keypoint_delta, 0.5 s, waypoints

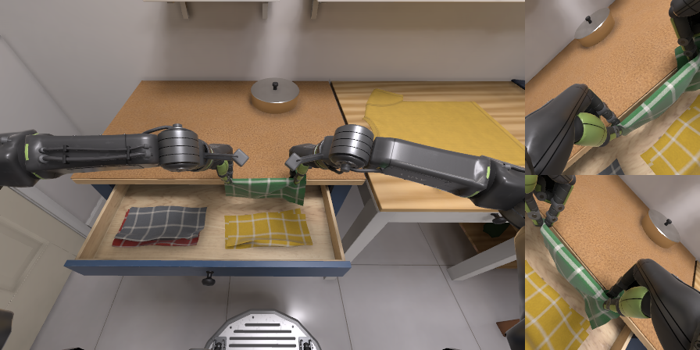R 89 459 371, -8 100 -3, -37 0 93, 0, tips 14 41 126, 17 56 127, 7 45 62, -10 43 56, -22 42 51. L -92 454 371, 8 100 -1, -20 0 -98, 0, tips 14 -39 125, 17 -54 126, 7 -45 63, -10 -43 56, -22 -42 51. Base. Head 0 50. Camera 1307, 0 77 64, 100 0 0

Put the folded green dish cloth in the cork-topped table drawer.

R503548492501499501500499500t502518494i502483494m500500500r500500500l500500500 L503547489500499497502499506t502485495i502515494m500500501r499500500l500500500
